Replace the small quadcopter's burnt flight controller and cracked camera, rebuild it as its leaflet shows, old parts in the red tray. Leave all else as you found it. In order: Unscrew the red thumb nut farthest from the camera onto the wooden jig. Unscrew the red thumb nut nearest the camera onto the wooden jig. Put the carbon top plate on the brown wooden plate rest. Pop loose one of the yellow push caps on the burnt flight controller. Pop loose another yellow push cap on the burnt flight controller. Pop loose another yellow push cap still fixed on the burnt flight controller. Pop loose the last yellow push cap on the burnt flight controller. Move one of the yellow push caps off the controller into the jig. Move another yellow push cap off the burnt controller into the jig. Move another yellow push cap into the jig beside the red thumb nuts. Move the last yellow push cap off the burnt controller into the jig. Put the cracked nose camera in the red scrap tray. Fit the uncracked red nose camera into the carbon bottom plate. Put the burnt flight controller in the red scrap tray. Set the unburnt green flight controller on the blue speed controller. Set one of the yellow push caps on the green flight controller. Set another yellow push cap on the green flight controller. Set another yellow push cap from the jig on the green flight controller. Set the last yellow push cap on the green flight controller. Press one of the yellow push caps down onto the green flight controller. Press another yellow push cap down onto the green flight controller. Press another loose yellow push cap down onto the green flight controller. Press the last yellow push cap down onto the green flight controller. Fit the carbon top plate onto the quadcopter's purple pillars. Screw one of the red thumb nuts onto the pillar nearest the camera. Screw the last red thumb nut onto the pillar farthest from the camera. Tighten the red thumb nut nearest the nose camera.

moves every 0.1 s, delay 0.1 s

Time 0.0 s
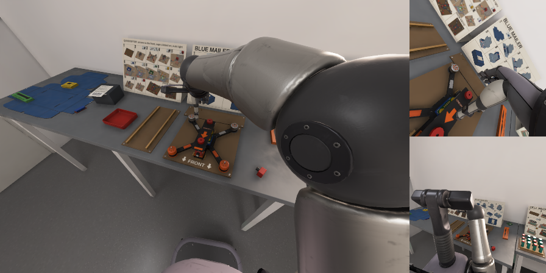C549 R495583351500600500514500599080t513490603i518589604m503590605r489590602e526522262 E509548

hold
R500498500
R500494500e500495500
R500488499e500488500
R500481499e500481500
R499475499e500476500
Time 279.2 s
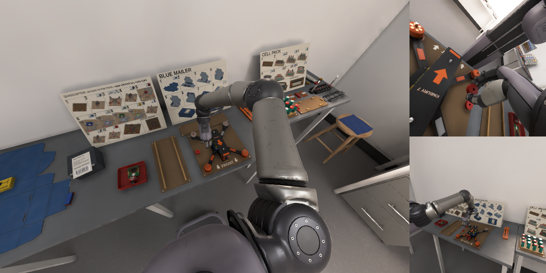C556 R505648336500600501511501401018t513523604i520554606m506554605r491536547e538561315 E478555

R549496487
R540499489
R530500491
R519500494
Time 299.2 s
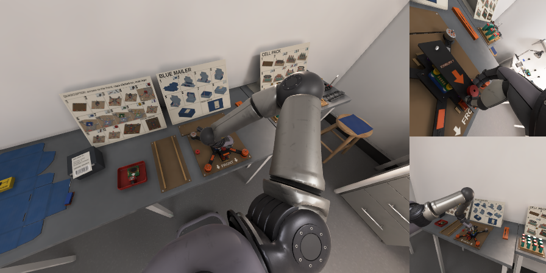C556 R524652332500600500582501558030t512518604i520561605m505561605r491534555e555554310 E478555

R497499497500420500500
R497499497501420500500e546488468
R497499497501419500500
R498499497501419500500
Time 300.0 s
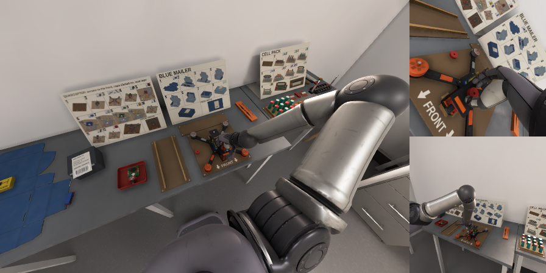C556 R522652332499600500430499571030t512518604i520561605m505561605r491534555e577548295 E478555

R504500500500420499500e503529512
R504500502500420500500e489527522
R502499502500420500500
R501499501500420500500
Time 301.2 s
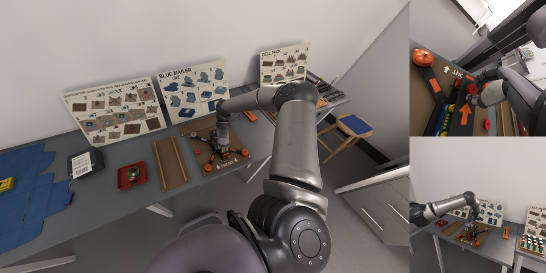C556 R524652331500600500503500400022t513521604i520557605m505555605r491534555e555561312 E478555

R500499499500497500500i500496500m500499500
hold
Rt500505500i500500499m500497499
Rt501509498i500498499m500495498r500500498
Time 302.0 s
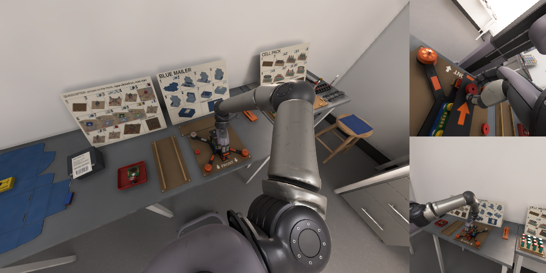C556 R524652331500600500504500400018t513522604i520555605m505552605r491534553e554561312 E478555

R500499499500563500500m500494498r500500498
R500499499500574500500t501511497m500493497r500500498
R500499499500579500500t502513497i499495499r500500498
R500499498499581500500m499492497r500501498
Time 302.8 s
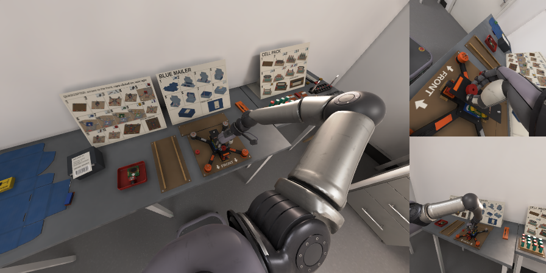C556 R523652332501600500401501489017t512522604i520553605m505551605r491535548e579558298 E478555

R498498497500582501500
R499498498500582501500t504515496i499497499m500494497r500501499e481474503
R500499498500582500500
R501499498500581499500
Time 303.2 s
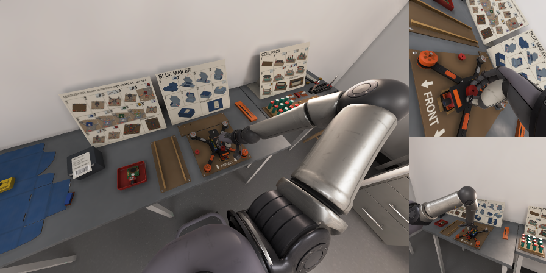C556 R522652332499600500428499569017t510521604i520552604m505550605r491536547e578549294 E478555

R501500497500581499500
R501500497500581498500e462510530
R500500497500581498500t506516496
R499500497500581498500
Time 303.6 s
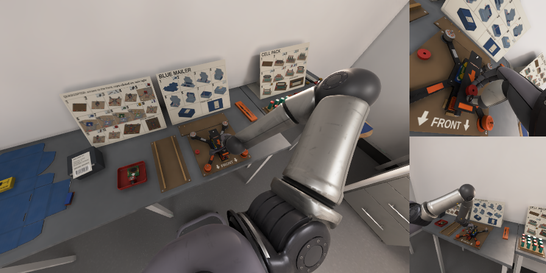C556 R523652332499600500506500600017t511522604i519553604m505551605r491536547e568548301 E478555

R498499497500581499500
R497499497500581499500
R497499498500581499500
R497499499500581499500
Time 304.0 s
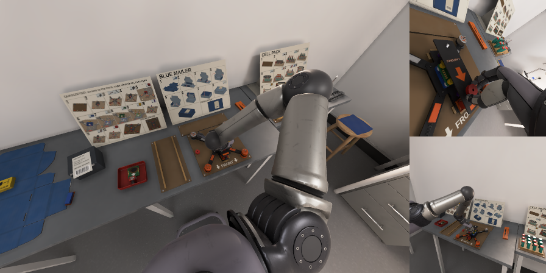C556 R524652332499600500580501560017t512522604i520553604m505551605r491536547e556553309 E478555

R497499499500581499500
R497499499500581500500
R497499499500581500500
R497499500500581500500
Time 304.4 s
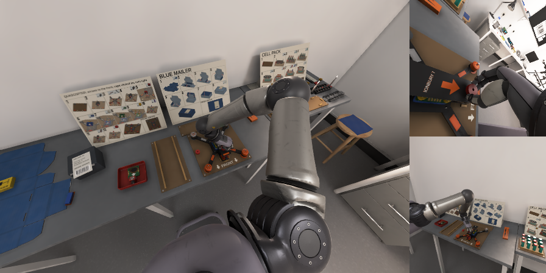C556 R524653331500600500598500478017t513523604i520554605m505551605r491536547e551559313 E478555

R498499500500579500500t503510497m500494498
R499499500500570500500t501503499i500498499m500498499
R499499500500556500500t499499500i500501500m500501500
R499499500499526500500t500498500i500502500m500502500
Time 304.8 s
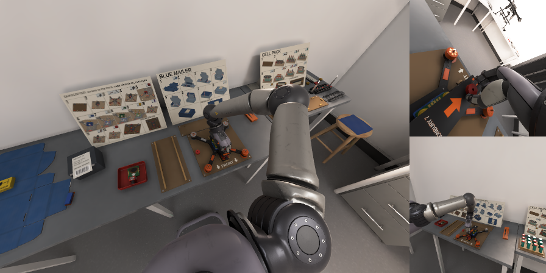C556 R524653331500600500552501415019t513522604i520554604m505552605r491536547e554564313 E478555

R499499500499494500500t501497500i500504500m500503500
R499499499500462500500t501496500i500505500m500504500
R499499499500440500500m500508500r500499504
R499499499500427500500t500499500i500502501m500506500
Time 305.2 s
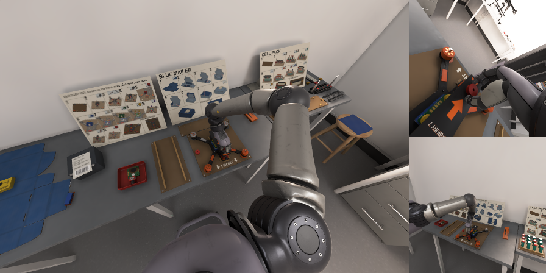C556 R524653331499600500557500418027t513518604i520559605m505556606r491536547e554565313 E478555

R499498499500422500500i500501501r500499504e490485499
R499498500500420500500r500499504
R499499500500420500500r500499504
R499499499500420500500r500499504
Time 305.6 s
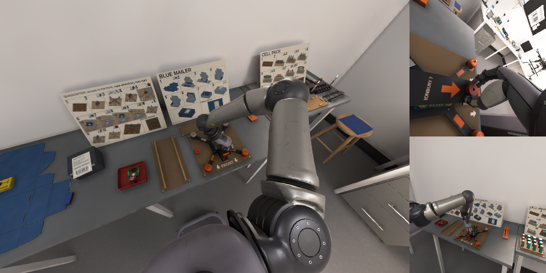C556 R524652332499600500599501486031t513517604i520561606m505561606r492534552e551560313 E478555

R498499499500420500500
R498499498500420500500
R498499498500420500500
R498499498501420500500e540485477
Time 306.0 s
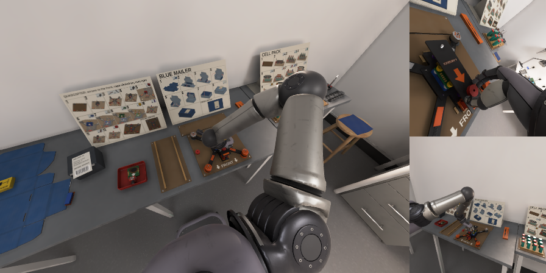C556 R524653332500600499575501566031t513517604i520561606m505561606r492534556e555554310 E478555

R497498497501419500500
R497498497501419500500
R497499497500419500500
R498499497500419500500
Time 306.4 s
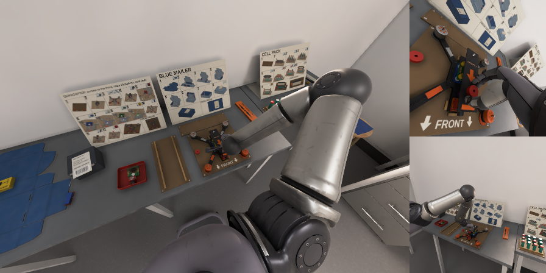C556 R523652332500600500499500600031t513517604i520561606m505561606r492534556e567548303 E478555

R499500497500419500500
R501500497500419500500
R502500498500419499500
R504500499500420499500e519530499
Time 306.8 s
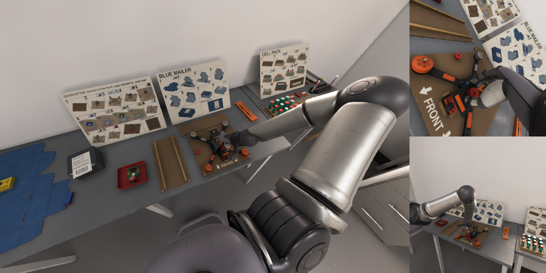C556 R522652331499600500423499563031t513517604i520561606m505561606r492534556e577548295 E478555

R504500500501420499500e505531511
R504500501500420500500
R502499501500420500500
R501499501499420500500
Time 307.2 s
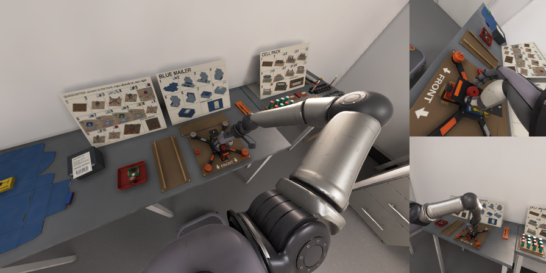C556 R523653331501600500402501482031t513517604i520561606m505561606r492534556e580557296 E478555

R499498500499420501500
R498499499499419501500
R498499498499421501500t500504500i500495500m500495500
R498499498499430500500t500505500i500494500
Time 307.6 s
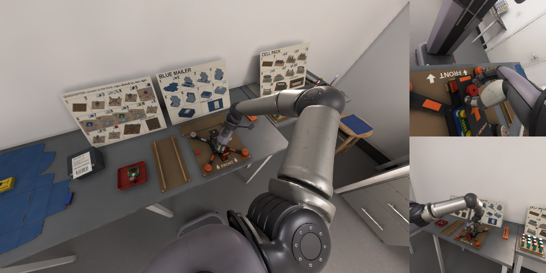C556 R524653331500600501450501414031t513517604i520560606m505561606r492534556e568561306 E478555

R499498499499443500500t500505500i500494500m500494500
R499498499499463499500t500499500i500494500m500494500
R500499499t500499500m500494500
R500499499500492499500i500499500m500494500
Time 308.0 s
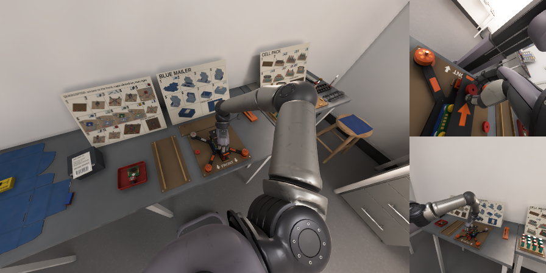C556 R524652331500600500506500400021t513520605i520555606m505553606r492534556e556561312 E478555

Ri500500499
Rt500507498i499494498m500498498r500500499
Rt500512497i499491498m500496497r500500498
R499500500500502500500t501517496i498489497m500493496r500500497
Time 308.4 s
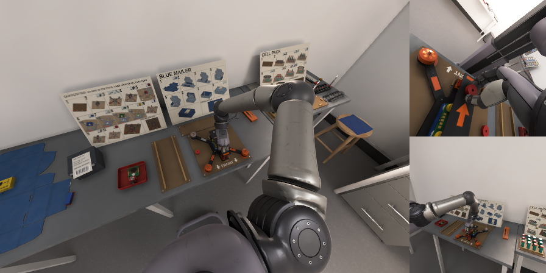C556 R524652331500600500510500401019t513521604i520554606m505551606r492534555e554561312 E478555

R499499500500513500500t501515496
R499499500500528500500t501516496i498489497m500492497r500500498
R499499499501548500500i498489496m500492496r500500498
R500499499501563500500t502517495i498488496m500491496r500500498
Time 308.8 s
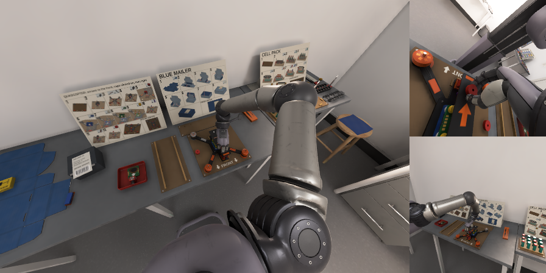C556 R524652331500600500494500400017t512522604i520553606m505551605r492534552e556561312 E478555

R500499499500573500500t504517495r500500498
R500499499500578501500r500500498
R500499499500581501500t505518495r500501498
R500499499500582501500
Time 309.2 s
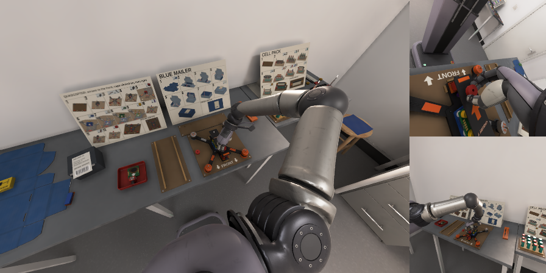C556 R524652331501600501427501431017t511522604i520552606m506551605r492534550e569560306 E478555

R499500498499582501500
R498500498499581502500t506518495m499491496r500501498
R498499498500581502500
R499499498500581501500
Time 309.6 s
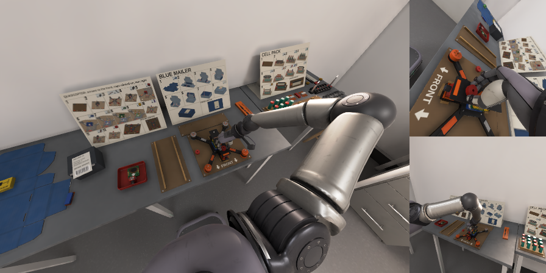C556 R523653332500600500401500511017t511522604i520552606m505550605r492535548e581557296 E478555

R500499498500582500500e476470505
R500499498500582500500
R501499497500582499500t507520494i499491497m500493497r500501500
R502500497500581499500
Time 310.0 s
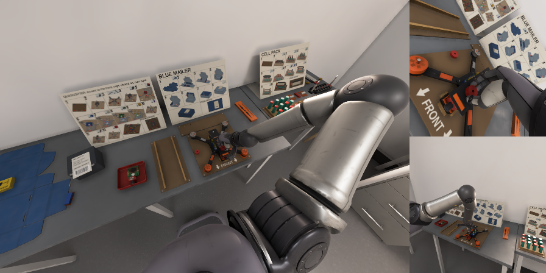C556 R522652332499600500444499583017t510520604i520551605m505550605r492535547e576547296 E478555

R501500497500581498500
R500500496500581498500
R499500496500581499500e458516528
R498500496500581499500t508519494e462518524
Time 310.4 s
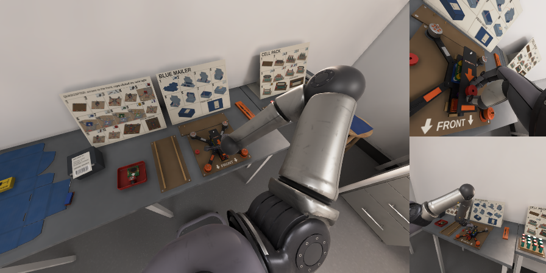C556 R524652333499600500528500596017t511521604i521551606m506550605r491536547e564548304 E478555

R497499496500580499500e467521520
R497499497500580499500
R496499498500581500500
R496499498500581500500
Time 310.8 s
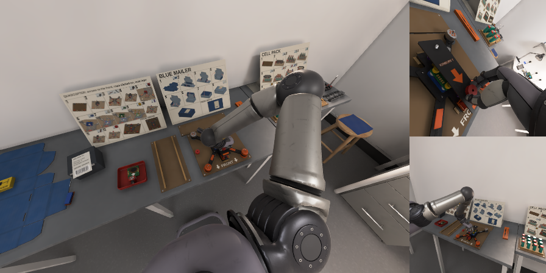C556 R524652332500600500591500542017t513521604i521552606m506550605r491536547e553553311 E478555

R496499499500581500500
R497499499500581500500
R497499500500581500500
R497499500500580500500
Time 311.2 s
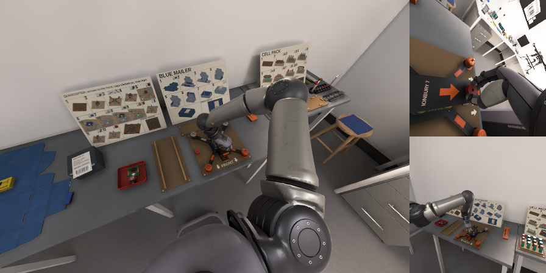C556 R524652331500600500591500458017t513522604i521553606m506550605r491536547e550560313 E478555

R498499500500571500500i497488496m499492496
R498499501500558500500
R499499501500538500500
R499499500500521500500
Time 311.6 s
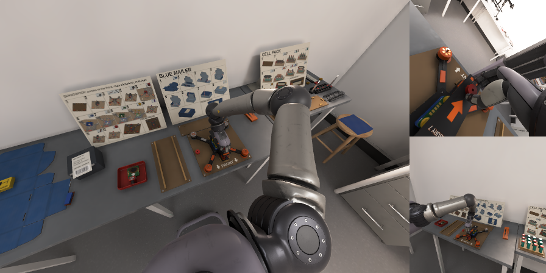C556 R524652331500600500540500408017t514522604i520553606m505550605r491536547e555565313 E478555

hold
hold
hold
hold
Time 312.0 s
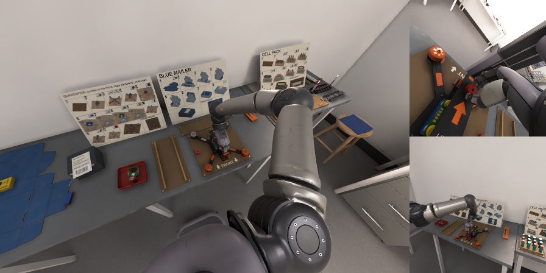C556 R524652331500600500528500404017t515522604i520553606m505550605r491536547e557566312 E478555

Rt503514496i499491497m500495498
Rt501505499i500497499m500498499
Rt500499500i500501500m500501500
Rt500498500i499502500m500502500
Rt500497500i499503500m500503500
Rt501496500i499504500m500504500
Rt500492500i500510499m500513499r500499504
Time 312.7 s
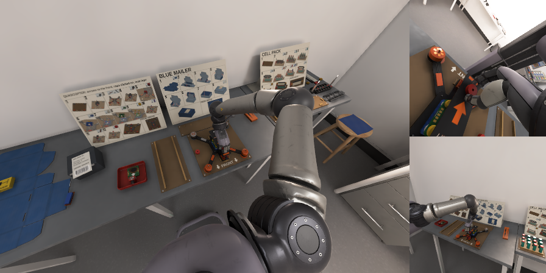C556 R524652331500600500528500404022t514519604i520556606m505553605r491536547e557566312 E478555

Rt499495500i500508499
Rt498498500m500508500r500499504
Rm500502501r500499504
R499498499r500499504
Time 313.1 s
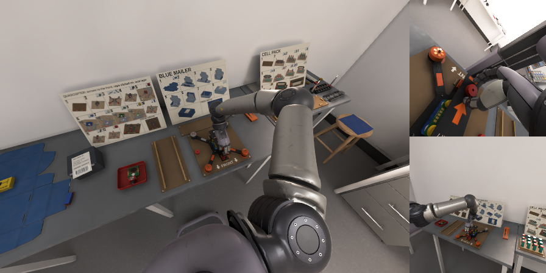C556 R524652331500600500528500404039t514513604i520565605m505565605r492535551e557566312 E478555

R500489499r500499503
R499479499500498500500t500498500i500502500m501502500
R497474499500486500500r500500501
R494474500500471500500i500501500
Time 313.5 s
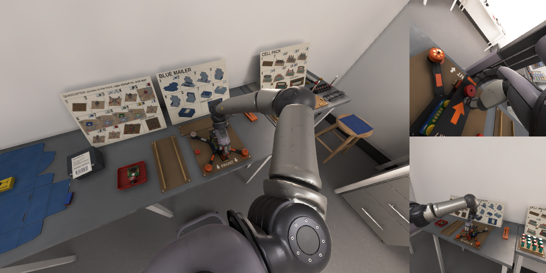C556 R524650331500600500529500404039t513514604i520566605m505565606r492534555e558564312 E478555

R490481500500453500500
R488489500500440500500
R486495500500430500500
R485497500500425500500
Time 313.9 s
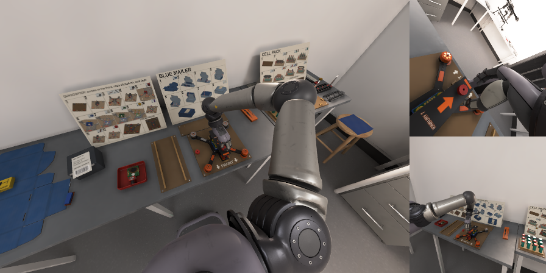C556 R521644331500600500564501423042t513512604i520567605m506567606r492534555e554559312 E478555

R485498500500423500500
R485498500500423499500
R485499500500422499500
R484499500500422499500
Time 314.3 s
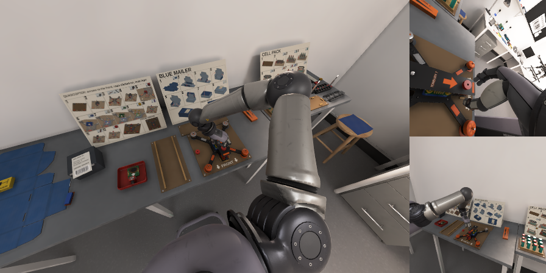C556 R517643332499600500600501493042t513512604i520567605m506567606r492534555e548554312 E478555

R484499500500422500500
R484499499500422500500e524487489
R484499499500422500500e533489486
R484499499500422500500e539492483
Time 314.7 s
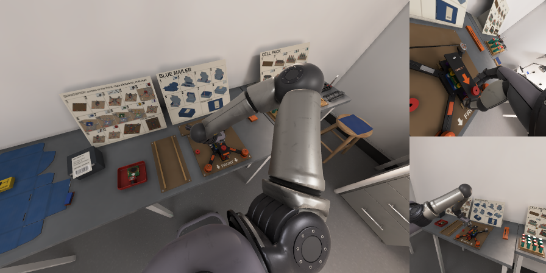C556 R513643332500600500572500570042t513512604i520567605m506567606r492534555e551549309 E478555

R484499499500422500500e542493480
R484499498500422500500e541494478
R484499498500421500500
R484499499501421501500
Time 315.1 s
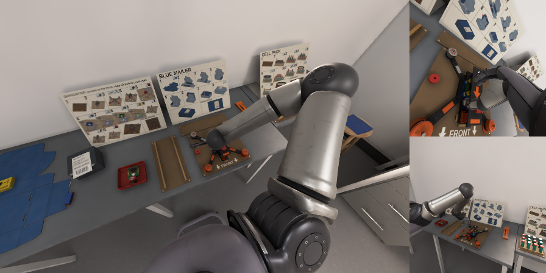C556 R508644333500600499496501600042t513512604i520567605m506567606r492534555e563547304 E478555

R485499500501421501500
R486499501500422501500
R487499501500422500500
R487499501500422500500
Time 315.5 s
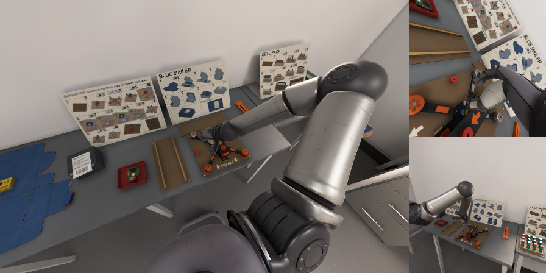C556 R502643332500600500423500563042t513512604i520567605m506567606r492534555e566543300 E478555

R487499501500422500500e466509520
R487499501500422500500
R486499500499422500500
R485499499499422499500
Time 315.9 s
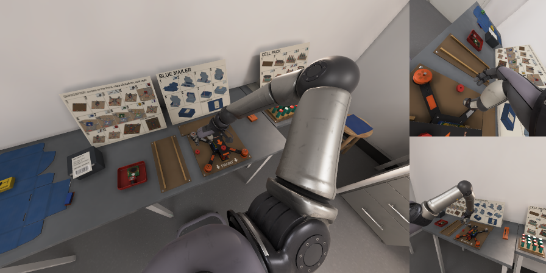C556 R499643333500600501401500484042t513512604i520567605m506567606r492534555e556544305 E478555

R485499499499422499500
R485499499499422499500
R485501499499423500500
R486506499499428500500
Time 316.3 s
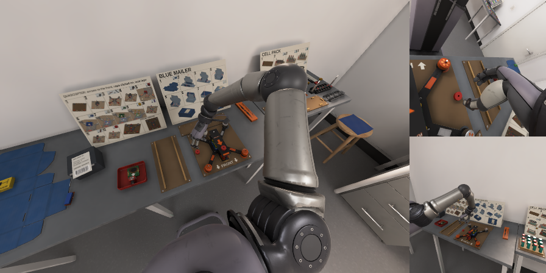C556 R494643333500600501446501416042t513512604i520567605m506567606r492534555e541552312 E478555

R489521499499444500500
R492535498499463499500
R496541498
R498537498500492500500
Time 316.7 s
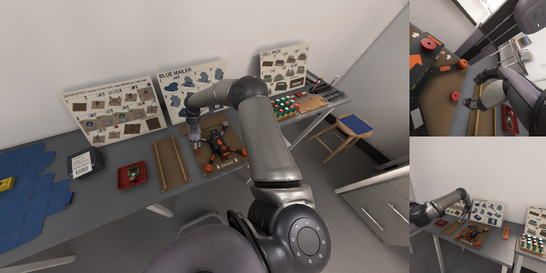C556 R491648333500600500509500400042t513512604i520567605m506567606r492534555e526560314 E478555

R499525499
hold
hold
hold
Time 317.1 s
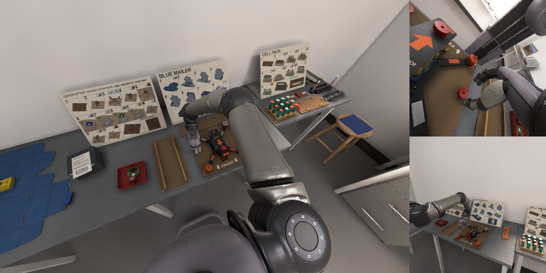C556 R490658333500600499516499401042t513512604i520567605m506567606r492534555e522568315 E478555

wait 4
R500500499
hold
hold
R500509500t500503500i500499500m500498499
R500517500501499499500t500507499i500497500m499496499r500500499
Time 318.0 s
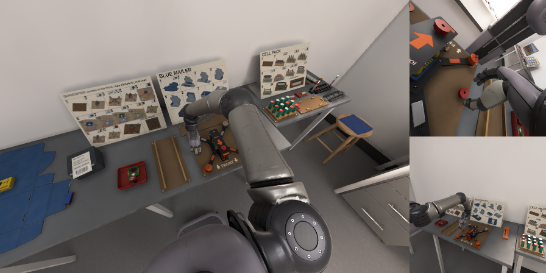C556 R490658333500600500516500401042t513512604i520567605m506567606r492534555e522568315 E478555

R500523500t500502500i500499500m500499500r500499500
R500522500t500506500i500497500m500497500r500500499
R500516499t500503500i500495500m500496500r500500501
Rt500503500m500495500
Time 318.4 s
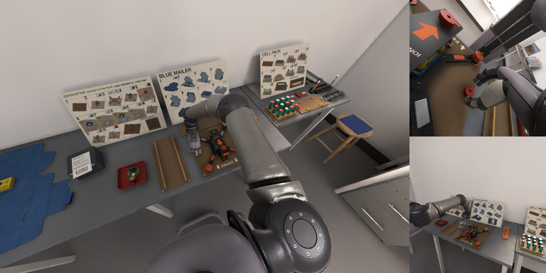C556 R491664333500600500517500401035t513517604i520565605m505564605r492534555e521573315 E478555

Rt500503500i500496500m500496500
Ri500496500m500496500
Rt500503500i500496500m500496500
Rt500503500i500496500m500496500
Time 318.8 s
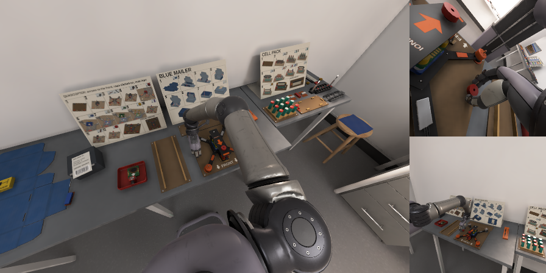C556 R491667333500600500517500401025t513521604i520559605m505559605r492534556e520574315 E478555

Rt500503500i500496500m500496500
Rt500499500i500495500m500498500
Rt500503499i500499499r500500499
Rt500509498i499498499m500497499r500500498
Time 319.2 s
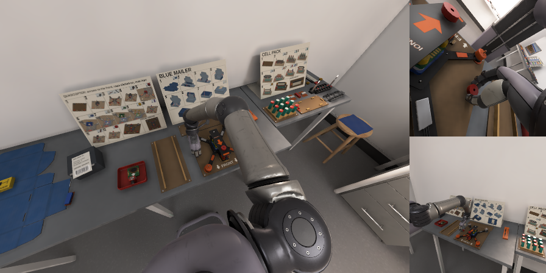C556 R491667333501600500517500401021t513521604i520554606m505555605r492534556e520574315 E478555

Rt501514497i499497499m500495498r500500497
Ri499495499
Ri499493498m499494497r500500498
Rt501509498m499494498r500500498
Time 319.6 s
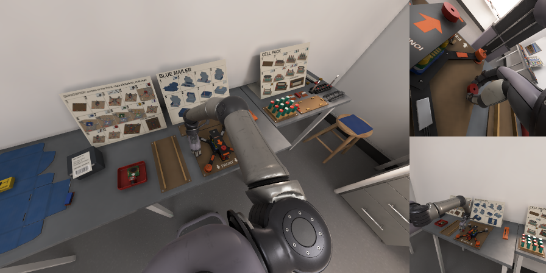C556 R491667333500600500517500401019t513524604i520556605m505555605r492534553e520574315 E478555

Rt500507498i500495499m500496499r500500498
Rr500500498
Rt500508498r500500498
Rr500500498
